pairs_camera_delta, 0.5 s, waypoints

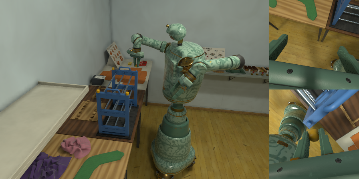R 16 -203 1713, -1 89 46, -80 -29 53, 21. L 229 24 1198, -64 72 28, 6 -32 95, 110. Base. Camera 1004, 2 -89 -46

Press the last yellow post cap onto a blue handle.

R: position x=-1 y=+11 z=-13 rotation rx=+0.0 ry=+1.2 rz=+0.6 grip=-21 | L: position x=+0 y=-1 z=+0 rotation rx=+0.0 ry=+0.0 rz=+0.1 | base forward=+0 left=+0 turn_left=+0.0
